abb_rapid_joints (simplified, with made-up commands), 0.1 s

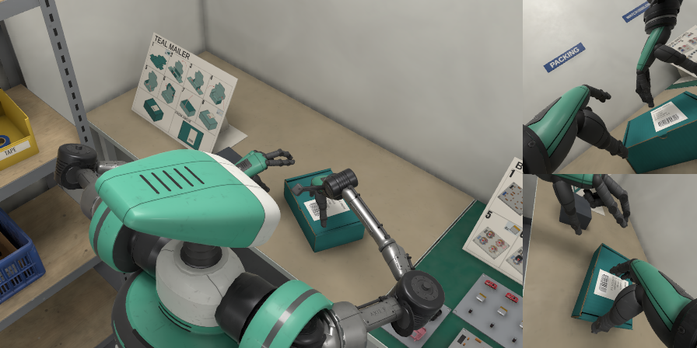R joints 80 28 -77 96 64 -62 20, 521 42 139, 0 0 -100, 66 75 -1, 96, tips 15 -12 123, 21 103 125, 4 107 125, -13 105 122, -27 102 104. L joints 49 80 -70 126 128 27 -57, 523 188 173, 70 -32 -64, -58 26 -77, 96, tips 15 11 123, 24 -103 125, 6 -105 126, -10 -40 66, -21 -39 60. Torso joints 255. Base. Camera -379 -485 1269, 56 45 -70, 63 -77 0
T_ROB_R: MoveAbsJ [80.0,27.8,-76.7,96.4,64.3,-62.0,19.8], v10, fine, tool0;
T_ROB_R: g_MoveTo 96.0;
T_ROB_R: Set_thumb [14.8,-12.1,122.8];
T_ROB_R: Set_index [21.2,103.3,125.0];
T_ROB_R: Set_middle [3.9,106.6,125.0];
T_ROB_R: Set_ring [-12.6,105.0,122.0];
T_ROB_R: Set_little [-27.5,101.9,103.6];
T_ROB_L: MoveAbsJ [49.1,79.8,-70.1,126.0,128.5,27.5,-57.2], v10, fine, tool0;
T_ROB_L: g_MoveTo 96.0;
T_ROB_L: Set_thumb [14.8,10.7,123.5];
T_ROB_L: Set_index [23.6,-102.7,125.3];
T_ROB_L: Set_middle [6.1,-105.2,125.7];
T_ROB_L: Set_ring [-10.2,-40.4,65.7];
T_ROB_L: Set_little [-21.3,-39.1,59.7];
Set_torso [254.8];
Set_base [0.0,0.0,0.0];

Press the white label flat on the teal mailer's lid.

T_ROB_R: MoveAbsJ [80.7,33.1,-75.0,103.7,66.1,-64.7,21.3], v300, fine, tool0;
T_ROB_R: g_MoveTo 95.4;
T_ROB_R: Set_thumb [14.8,-12.8,122.6];
T_ROB_R: Set_index [21.3,105.8,124.2];
T_ROB_R: Set_middle [3.9,106.2,124.9];
T_ROB_R: Set_ring [-12.5,106.6,122.0];
T_ROB_R: Set_little [-28.5,104.2,102.1];
T_ROB_L: MoveAbsJ [49.2,80.6,-69.6,125.5,127.6,26.5,-55.6], v60, fine, tool0;
T_ROB_L: Set_thumb [14.9,12.2,123.1];
T_ROB_L: Set_index [23.6,-106.0,124.5];
T_ROB_L: Set_middle [6.1,-106.5,125.6];
T_ROB_L: Set_ring [-10.0,-40.4,65.5];
T_ROB_L: Set_little [-21.1,-39.2,59.3];
Set_base [0.1,0.0,0.0];
